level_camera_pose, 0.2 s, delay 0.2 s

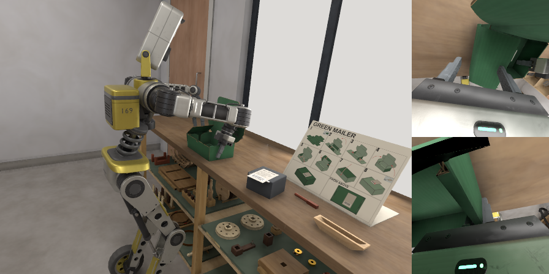R 91 503 1296, -33 92 -20, 51 0 -86, 9. L -16 409 1530, 18 94 -30, 48 -35 -80, 82. Base. Camera 1330, 2 30 95, 100 -6 0
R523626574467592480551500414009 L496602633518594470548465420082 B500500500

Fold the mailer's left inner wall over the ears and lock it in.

R523626574466592480552500414007 L500612624511597477550474417081
